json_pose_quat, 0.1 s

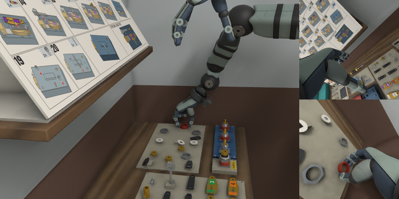R 520 -473 819, 0 0 -100, 99 -17 0, 26, tips 12 20 104, 20 59 105, 5 58 105, -9 34 55. L 487 21 1233, 0 0 -100, -100 0 0, 81, tips 13 10 103, 18 -89 104, 3 -89 105, -11 -90 102. Base. Camera 537 585 1320, 10 -93 -34, -99 -9 -6
{"right": {"position": [0.520, -0.473, 0.819], "rotation": [0.001, -0.763, -0.646, -0.001], "gripper": 0.026, "thumb": [0.012, 0.020, 0.104], "index": [0.020, 0.059, 0.105], "middle": [0.005, 0.058, 0.105], "ring": [-0.009, 0.034, 0.055]}, "left": {"position": [0.487, 0.021, 1.233], "rotation": [0.000, -0.707, 0.707, 0.001], "gripper": 0.081, "thumb": [0.013, 0.010, 0.103], "index": [0.018, -0.089, 0.104], "middle": [0.003, -0.089, 0.105], "ring": [-0.011, -0.090, 0.102]}, "base": [0.000, 0.000, 0.000]}

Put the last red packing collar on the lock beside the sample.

{"right": {"position": [0.521, -0.473, 0.823], "gripper": 0.010, "thumb": [0.014, 0.034, 0.101], "index": [0.019, 0.052, 0.104], "middle": [0.005, 0.053, 0.103], "ring": [-0.009, 0.034, 0.053]}, "left": {"rotation": [0.000, -0.707, 0.707, 0.002]}}
